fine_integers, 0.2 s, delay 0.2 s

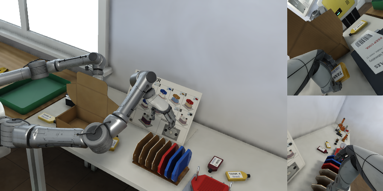R 647 -608 228, 14 -2 -99, 16 -99 4, 83, tips 11 1 134, 25 101 135, 6 101 135, -11 102 131. L 671 -99 82, 11 -21 -97, 90 43 1, 47, tips 13 -18 134, 24 -80 135, 7 -83 136, -12 -81 131. Base. Camera -402 -1360 1152, 65 55 -53, 68 -73 8
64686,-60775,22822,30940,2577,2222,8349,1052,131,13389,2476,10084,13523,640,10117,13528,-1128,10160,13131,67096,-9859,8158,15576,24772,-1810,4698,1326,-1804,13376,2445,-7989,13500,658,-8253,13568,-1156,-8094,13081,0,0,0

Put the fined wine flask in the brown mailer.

64521,-64679,21772,30890,-319,2768,8347,1033,107,13383,2471,10094,13520,643,10078,13526,-1132,10140,13133,66705,-7594,12919,11819,26662,-1455,3201,1326,-3903,12976,2371,-6897,13270,638,-7339,13318,-1137,-8012,13068,-2,-1,-1
